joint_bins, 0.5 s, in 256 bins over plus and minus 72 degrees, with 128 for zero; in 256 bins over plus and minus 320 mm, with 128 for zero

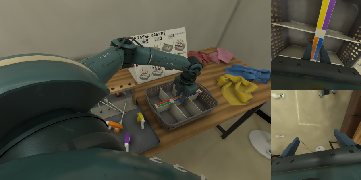R joints -18 123 23 120 -61 76 -142, 362 -315 1119, 0 0 -100, 0 100 0, 110. L joints 76 36 -94 69 -96 75 17, 551 254 868, -1 1 -100, -29 -96 -1, 23. Torso joints 451. Base. Head 50 45. Camera 81 62 1381, 45 54 -71, 77 -64 0

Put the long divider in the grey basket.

128 128 128 128 128 128 128 255 129 128 128 129 128 129 128 98 128 128 128 128 128 128
